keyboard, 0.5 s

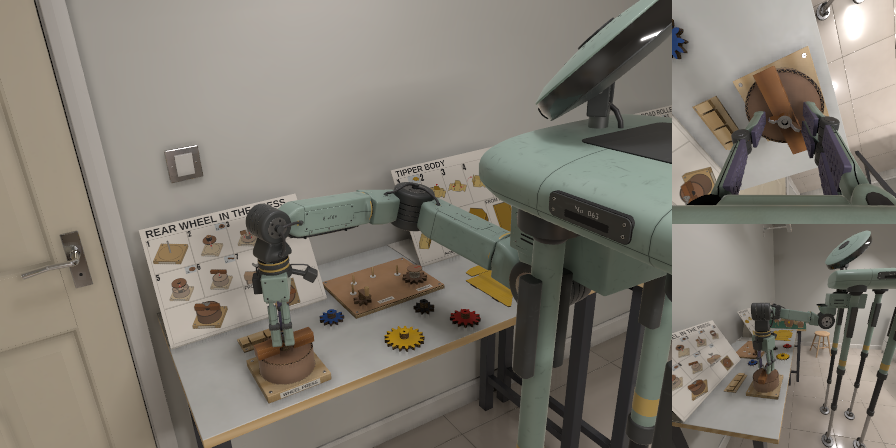R -165 632 970, 0 100 0, 5 0 -100, 47. Base. Camera 743, -3 38 92, 100 8 0

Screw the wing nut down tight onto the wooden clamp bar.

> q15 x38
